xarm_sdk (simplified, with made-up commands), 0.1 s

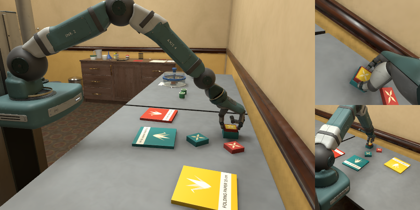R 738 207 822, 2 21 -98, 100 -1 1, 28, tips 15 16 125, 15 74 126, 6 43 71. Camera 598 -638 1175, -17 93 -31, 98 18 0
arm.set_servo_cartesian([738.4, 207.0, 821.8, 179.2, -12.4, 89.4])
arm.set_gripper_position(249)
arm.move_thumb(15.0, 15.8, 124.6)
arm.move_index(14.9, 74.4, 125.9)
arm.move_middle(6.4, 43.3, 71.2)

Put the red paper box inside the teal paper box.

arm.set_servo_cartesian([738.5, 207.0, 821.9, 179.2, -12.4, 89.4])
arm.set_gripper_position(309)
arm.move_thumb(15.0, 9.8, 124.6)
arm.move_index(14.9, 79.4, 125.9)
arm.move_middle(6.3, 43.3, 71.1)
